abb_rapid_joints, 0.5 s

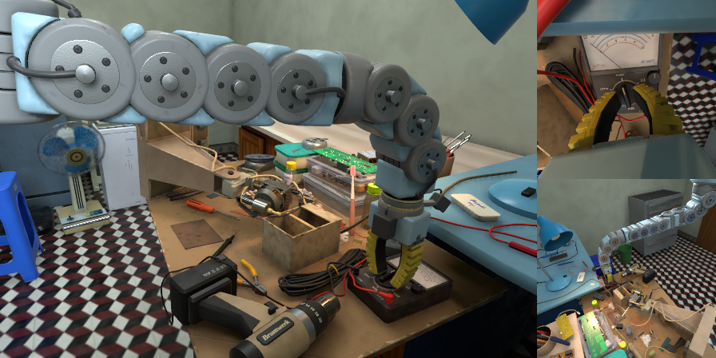R joints 16 27 -7 1 -2 -28 -14, 814 -62 48, 0 1 -100, 22 -98 -1, 22. Torso joints 101. Base. Camera 407 -457 429, 38 85 -36, 92 -40 2
MoveAbsJ [15.9,27.4,-7.2,0.7,-1.7,-28.3,-13.9], vmax, fine, tool0;
g_MoveTo 22.2;
Set_torso [100.6];
Set_base [0.0,0.0,0.0];

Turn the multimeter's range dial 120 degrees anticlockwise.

MoveAbsJ [23.3,29.8,-12.4,-1.5,0.0,-27.9,-10.9], vmax, fine, tool0;
g_MoveTo 33.2;
Set_torso [99.4];
Set_base [0.0,0.2,0.0];
